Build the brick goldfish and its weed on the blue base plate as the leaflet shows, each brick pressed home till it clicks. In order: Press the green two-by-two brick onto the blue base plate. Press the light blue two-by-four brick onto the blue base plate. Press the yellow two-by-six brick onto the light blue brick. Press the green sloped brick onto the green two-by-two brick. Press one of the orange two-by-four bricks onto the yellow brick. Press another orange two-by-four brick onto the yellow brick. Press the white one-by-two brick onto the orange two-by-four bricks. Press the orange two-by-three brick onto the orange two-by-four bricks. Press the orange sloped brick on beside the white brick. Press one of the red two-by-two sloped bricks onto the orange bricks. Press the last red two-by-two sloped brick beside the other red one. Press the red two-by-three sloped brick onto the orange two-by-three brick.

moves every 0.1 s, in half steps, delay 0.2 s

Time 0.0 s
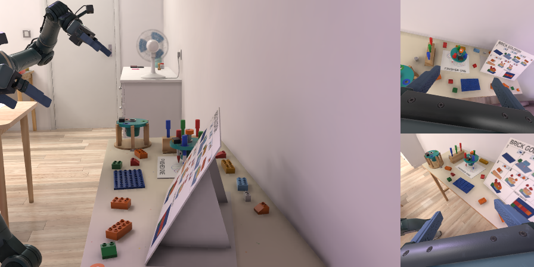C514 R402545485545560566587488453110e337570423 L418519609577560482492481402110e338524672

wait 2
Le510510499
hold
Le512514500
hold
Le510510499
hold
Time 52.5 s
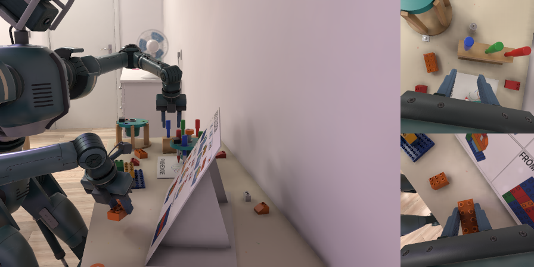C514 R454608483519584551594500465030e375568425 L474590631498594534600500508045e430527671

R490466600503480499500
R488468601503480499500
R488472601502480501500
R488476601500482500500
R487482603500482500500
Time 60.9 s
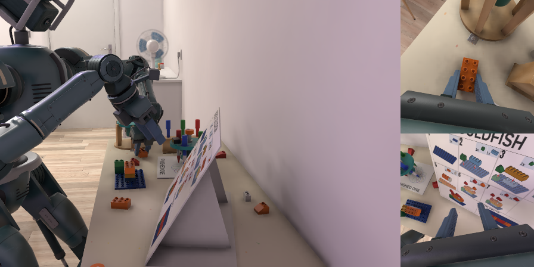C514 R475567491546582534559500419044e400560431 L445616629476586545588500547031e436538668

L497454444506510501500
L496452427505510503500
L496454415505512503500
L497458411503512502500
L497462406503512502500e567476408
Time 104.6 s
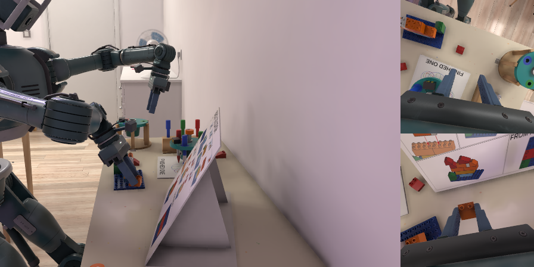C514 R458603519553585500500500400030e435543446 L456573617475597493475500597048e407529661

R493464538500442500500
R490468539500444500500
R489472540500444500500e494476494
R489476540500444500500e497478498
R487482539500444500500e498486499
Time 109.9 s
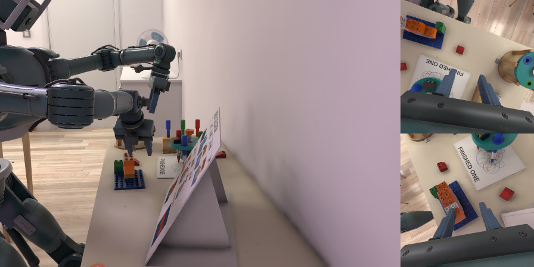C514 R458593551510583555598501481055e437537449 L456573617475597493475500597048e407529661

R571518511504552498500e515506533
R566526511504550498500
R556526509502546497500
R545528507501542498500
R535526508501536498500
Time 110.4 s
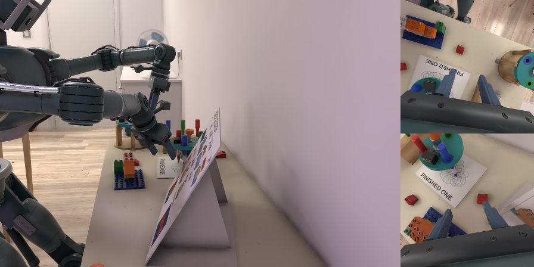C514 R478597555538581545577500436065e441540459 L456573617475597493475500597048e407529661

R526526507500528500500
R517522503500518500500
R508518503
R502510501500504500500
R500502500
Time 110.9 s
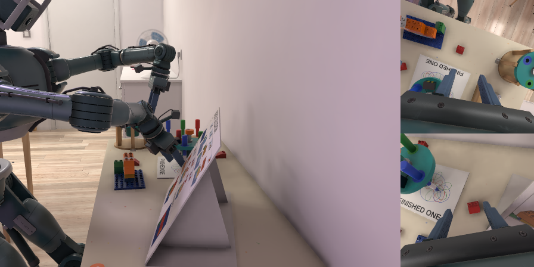C514 R485604556549580534558500418065e442545466 L456573617475597493475500597048e407529661

R500500500500500500500
hold
R500502500
R503516502500498500500
R507532504
R510544506500498500500e500520512
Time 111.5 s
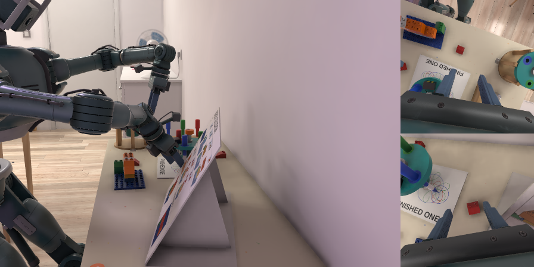C514 R486605556549580534557500418065e442545466 L456573617475597493475500597048e407529661

R512548507e499522516
R509542508e499520513
R506530506
R503516502
R502504501
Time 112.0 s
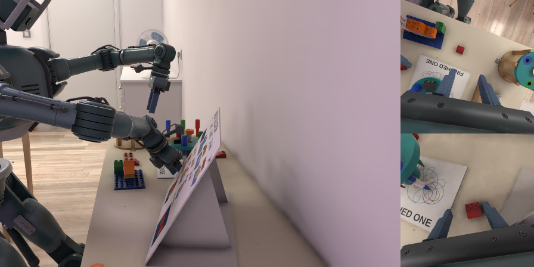C514 R488616558549580535558500419065e442551470 L456573617475597493475500597048e407529661

hold
R500498500500498500460
R500498500500500500460
R500500500500500500460
R500500500500500500460
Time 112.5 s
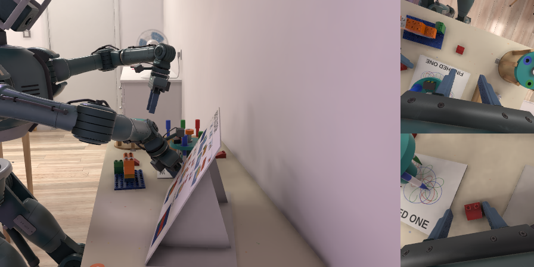C514 R489617558548580535559500419059e442552470 L456573617475597493475500597048e407529661

R500500500500500500460
R500500500500500500463
hold
hold
hold
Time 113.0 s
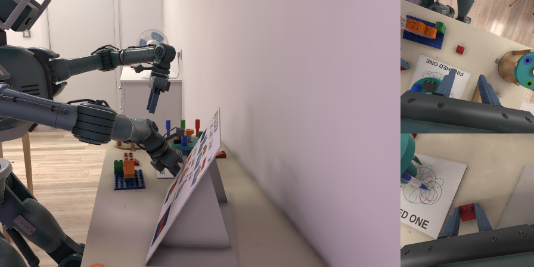C514 R488617558549580535559500419030e442552470 L456573617475597493475500597048e407529661

hold
R500482500500498500500
R496464502500494500500
R484452507500482500500
R469448511499470502500
R456442517499462502500
R444440522499456502500
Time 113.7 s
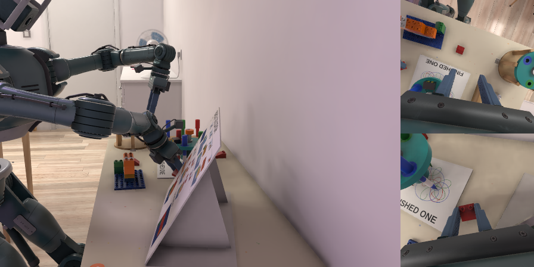C514 R486610559545580539566500425030e442548468 L456573617475597493475500597048e407529661

R434442522497452501500
R429446524499450502500e499460490 Le500500500
R423452525500450500500
R419460525502450501500
R416472525503450499500
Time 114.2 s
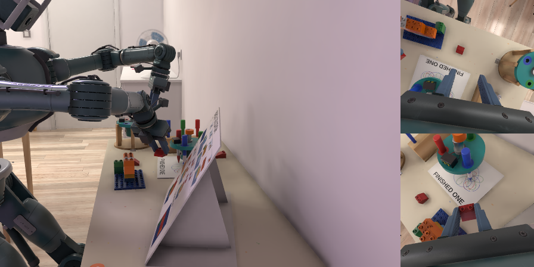C514 R470594565525581553591500458030e442537464 L456573617475597493475500597048e407529661

R420484523503450499500
R426498520502454501500
R438508516500458500500
R455514512500466500500
R469518509500474500500
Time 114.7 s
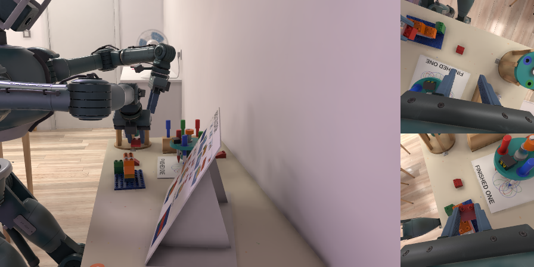C514 R449589571499580560600500501030e442537464 L456573617475597493475500597048e407529661

R481520504500484500500
R492518502500492500500
hold
hold
hold
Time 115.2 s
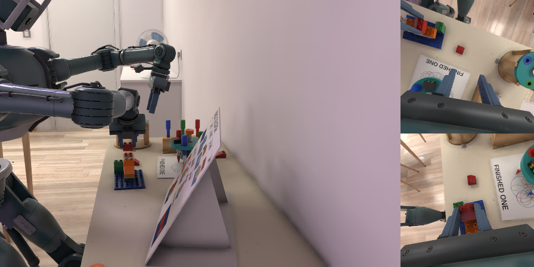C514 R443594573489580559598500519030e443542466 L456573617475597493475500597048e407529661

hold
hold
R501500498
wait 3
R499504513499498497500
R497508524501498494500
R496514521503500492500
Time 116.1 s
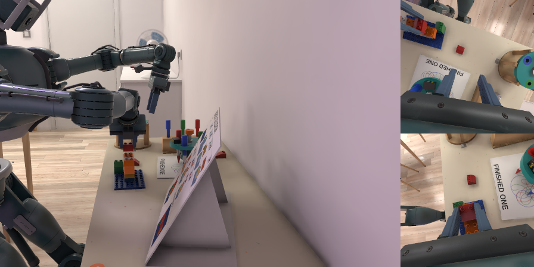C514 R443594573489580559598500519030e443542467 L456573617475597493475500597048e407529661

R497516508504500490500
R498518499502500489500
R500520496502500489500
R500518496e499500497
R500514496
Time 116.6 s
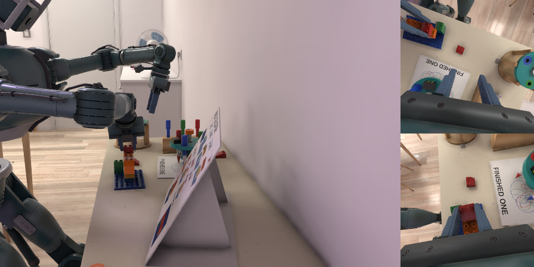C514 R442597576495580560598492519030e443542469 L456573617475597493475500597048e407529661

R498508496
R496506495497500501500
R498508496496500507500
R499510497496500514500
R501516498495500516500
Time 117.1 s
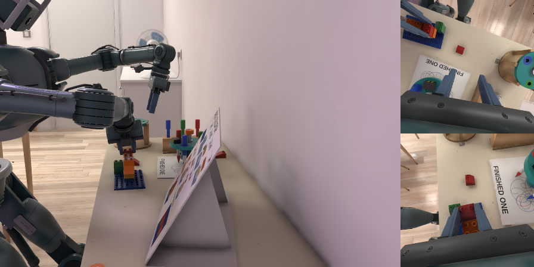C514 R442600575497580560598489519030e443542468 L456573617475597493475500597048e407529661

R499522497494500513500
R499522497496500507500
hold
hold
R499510497
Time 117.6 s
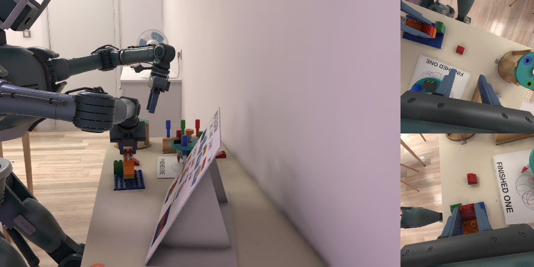C514 R442600575488580559598500519030e443545469 L456572617476597493475500597048e407529661

R501498498500500500500
R501492498
R500490500
R500492500
hold
hold
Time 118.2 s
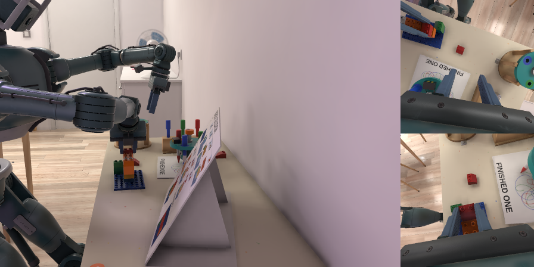C514 R442599575488580559598500519030e443544469 L456573617475597493475500597048e407529661

hold
R500502500495500511500
R500504500493500522500
R498508499497500517500
R499510497499500506500
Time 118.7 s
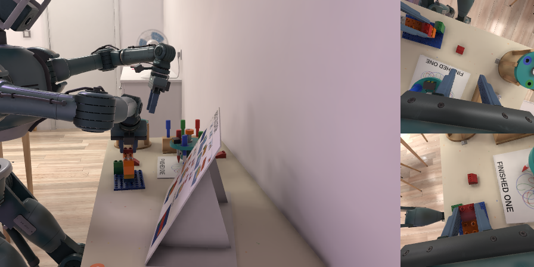C514 R443599575482580557598508519030e443545470 L456573617475597493475500597048e407529661

R502508497
R504504498
R503504499501500494500
R501508498501500487500
R498514499502500485500
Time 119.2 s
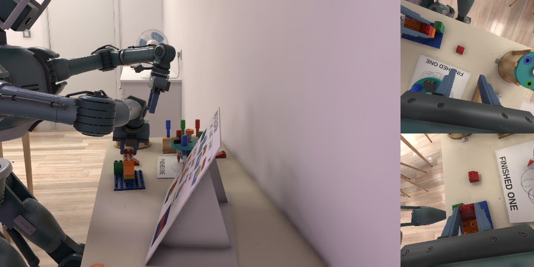C514 R443600575480580557598511519030e443547470 L456573617475597493475500597048e407529661

R499518497500500488500
R499516497500500493500
hold
hold
R501508498 L489514491500504504500
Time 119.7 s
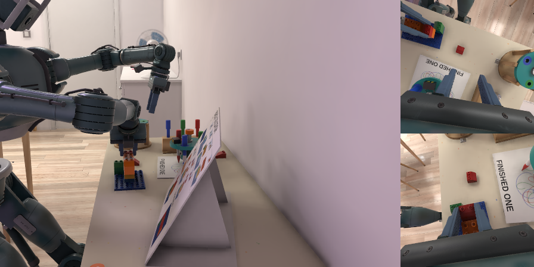C514 R443601575489580559598500519030e443545469 L456572617476597493475500597048e407529661

R501504498497500501514 L477530481499508506500
R501502498 L468548473499510502500
R500494500 L465562469500510493500
R500480496 L466576467505510477500
R503464488500504500500e500470486 L472582469506510464500
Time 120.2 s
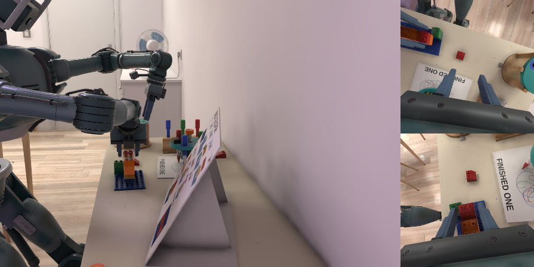C514 R443602574488581558598501519044e443545469 L451580613474596495480500598048e407531662

R513454468500514500500 L478578475506508461500
R520454446500522500500 L484570480503506464500
R530458422500530500500 L488558485502504471500
R534464408498534499500 L493544489502504478500
R538470401498536499500 L496532495501502487500
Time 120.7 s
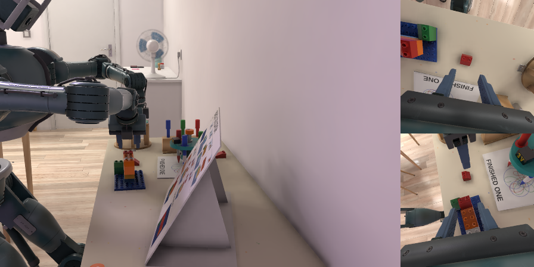C514 R446591566495581559600500507044e442538461 L445600606503600500488500599048e400537666

R538474398499536502500 L499522497
R539478397499536502500 L500512500501500498500
R539482397498534499500e442482419
R540486395498534499500 Le502492501
R538490394499536502500
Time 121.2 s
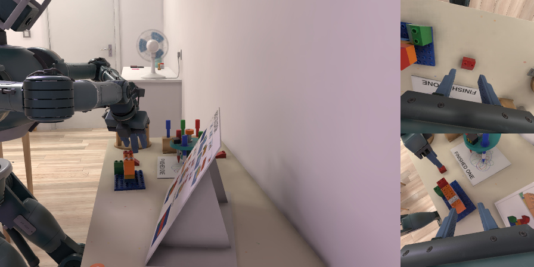C514 R457583536517581556596500471044e427531433 L444607605512599502489500599048e398540667

R539494392499536502500
R538496394498536499500
R539500392498536499500 L500500500
R539504392499536502500e440504460
R538508398499536502500e448500470
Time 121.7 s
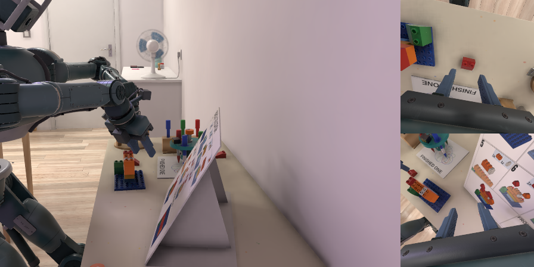C514 R466582510533581548583500444044e413532419 L444607605512599502489500599048e398539667

R532508407498534499500
R526508424498528499500
R521506440499522502500
R516504460499516502500
R508502476500512500500
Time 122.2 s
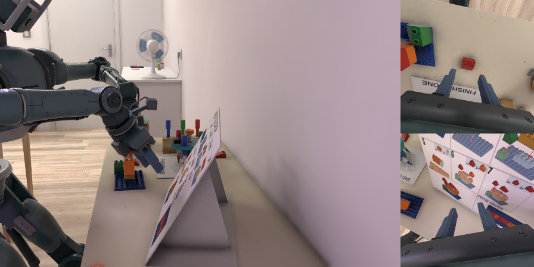C514 R474584484545582535562500421044e398534411 L444607605512599502489500599048e398539667

R504502490
R502500497
hold
hold
L503518499
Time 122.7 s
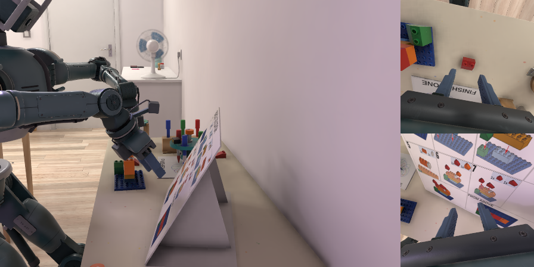C514 R476584481547582533557500418044e397534410 L444607605512599502489500599048e398539667

L503534499
L503548499
L504552500498500499500
L503544499
L500530500
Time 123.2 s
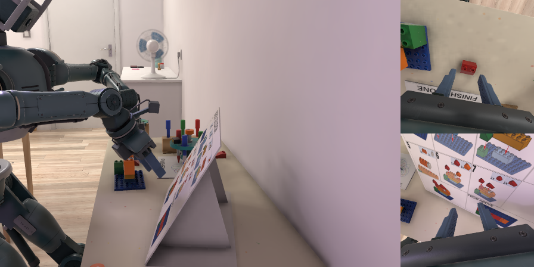C514 R476584481547582533557500418044e397534410 L445615605512599502489500599048e399541666

L500514500
hold
hold
L500502500500502500460
L500502500500502500460
L501502498500500500460
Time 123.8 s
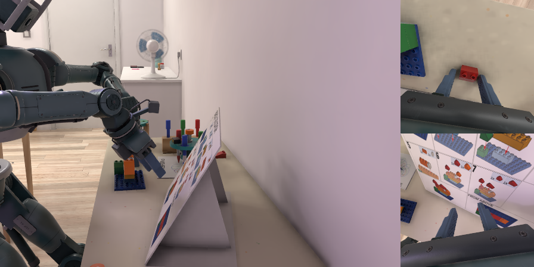C514 R476584481547582533557500418044e397534410 L445620605513599501489500599047e400544665

L501502498500500500466
hold
hold
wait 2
L501484498500504500500
L499466497499510502500
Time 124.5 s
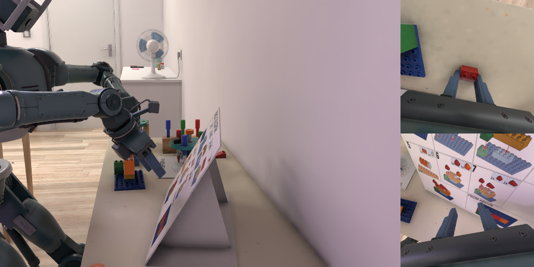C514 R476584481547582533557500418044e397534410 L445620605512599502490500599031e400544665

L498452492499522506500
L496446483501536510500
L496442476501546513500
Re500498500 L495440471503552514500e531472484
L496442469504554512500e537472478
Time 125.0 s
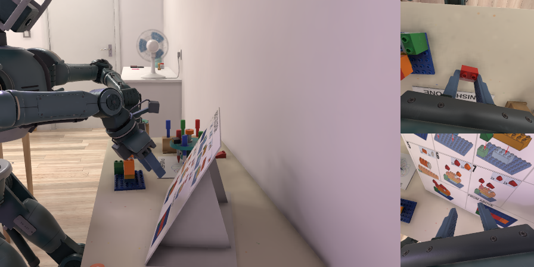C514 R476584481547582533557500418044e397534410 L444611603509600500506500600031e400541665

Re500494500 L495442466504554512500e539474475
L496448462504554509500e540476473
L495454459504554505500
L496460457502554501500
L497468456498554499500
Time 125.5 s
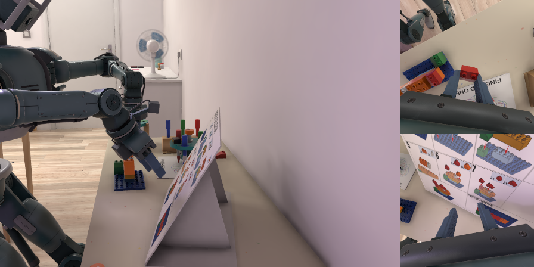C514 R476584481547582533557500418044e397533410 L443595594498600501552500585031e410534660

L498480454493554496500
L499490457490554494500
L498500461486550492500
L500506467485542493500
L499510476486534496500
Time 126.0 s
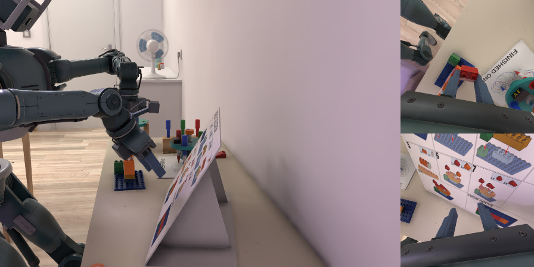C514 R476584481547582533557500418044e397533410 L442588581501600498589500545031e417532654

L499512483489528498500
L499514490492518497500e496502502
L500514496497508498500e498502503
Re500504500 Le500502500
L500504500
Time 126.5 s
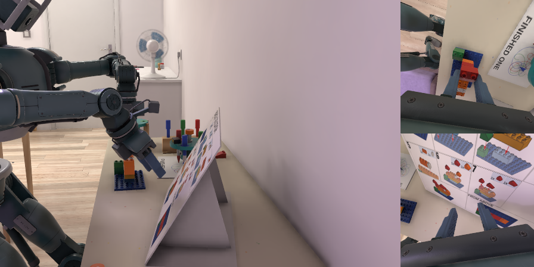C514 R476584481547582533557500418044e397533410 L442591576503599488598500521031e417534654

hold
R500498500
L499502502
L499512502507502497500
L500522500513502491500
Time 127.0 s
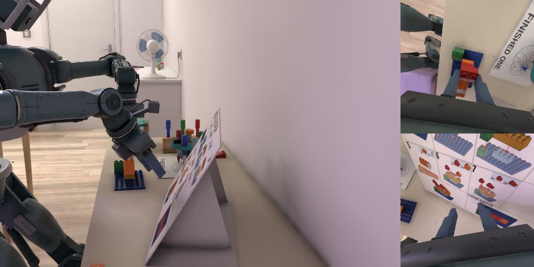C514 R476584481547582533557500418044e397534410 L442592576503599488598499520031e417535654

L501524498513500491500
L500522500510500492500
L499516502
L500510500503500499500
L497506498
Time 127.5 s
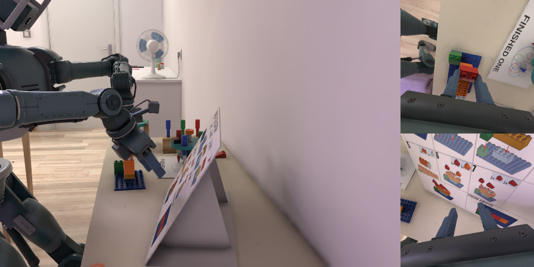C514 R476584481547582533557500418044e397534410 L442596576509600496598492519031e420535651

L496504495
L496506495494500506500
L498506499487500509500
L501508503486500508500
L502510501489500507500
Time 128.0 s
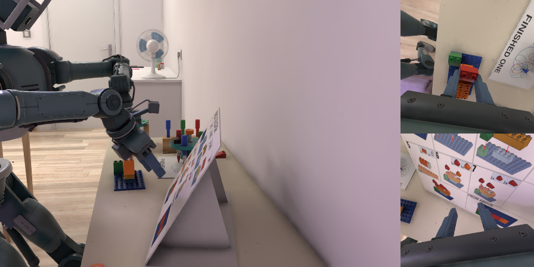C514 R476584481547582533557500418044e397534410 L442598575508600496598493519031e421536651

hold
hold
hold
L500504500
L500502500500500500514
hold
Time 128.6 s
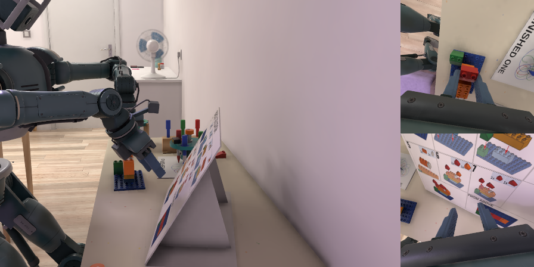C514 R475584481547582533557500418044e397534410 L442599576503599488598500520031e418538654

hold
hold
L500496500
L501480503500502500500
L503462507503504502500
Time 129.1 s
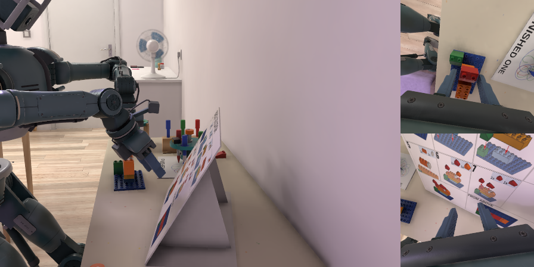C514 R476584481547582533557500418044e397534410 L442599576503599488598500520045e418538654

L517448518512512503500
L535444531522522502521
L550444545529528502500e519456477
L559446556534532502500
L567450563536534499500
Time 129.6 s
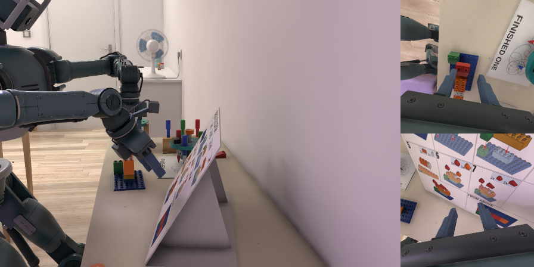C514 R476584481547582533557500418044e397534410 L445589579501600496599500511045e419533652

L570454565535534496500
L574458570532534494500
L576462571530534493500
L578468572527534491500
L578474572522534490500e489482507
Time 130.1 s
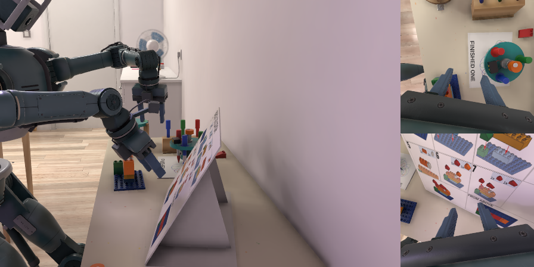C514 R476584481547582533557500418044e397534410 L465575598506596528597500478066e423523647

L578484575517536492500
L579492573511540493500
L581506567508542495500
L579520562505544496500
L574532551501548498500
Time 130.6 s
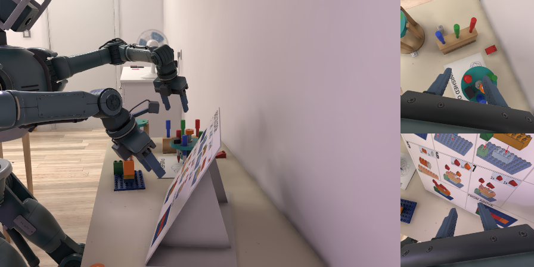C514 R476584481547582533557500418044e397534410 L483570615522590538587500450066e420522649

L569542544497550501500
L568550535494550501500
L565556529494550501500
L560564521496550502500e514526492
L556570516497548505500
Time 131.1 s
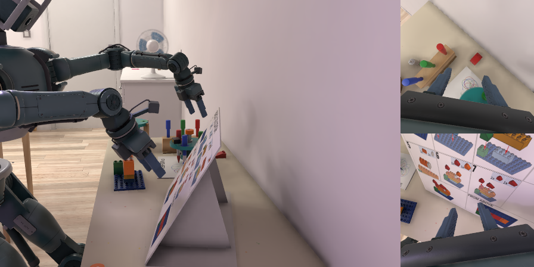C514 R476584481547582533557500418044e397534410 L502578628536590526558500419066e418528652

L549574512497542505500
L541574509498534503500
L530568505497524501500
L521558501498516499500
L512540500
